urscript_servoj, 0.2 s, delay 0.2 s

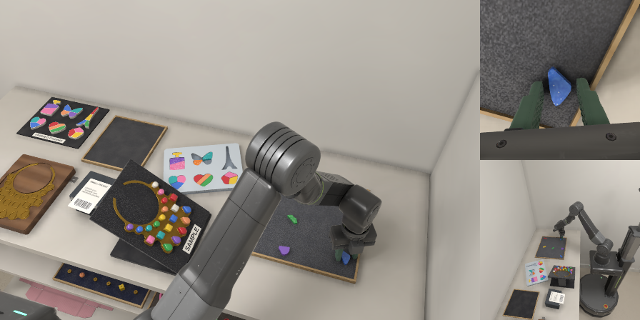R joints 30 54 79 0 46 -54, 503 -329 25, 0 0 -100, 41 -91 0, 36. Torso joints 509. Base. Camera -178 -249 1084, 65 21 -73, 29 -96 -2
servoj([0.5201, 0.9397, 1.3864, 0.0005, 0.8098, -0.9406])
rq_move(173)
set_torso([0.509])
set_base([0.000, 0.000, 0.0000])

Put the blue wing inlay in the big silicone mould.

servoj([0.5202, 0.9406, 1.3852, 0.0010, 0.8120, -0.9410])
rq_move(208)
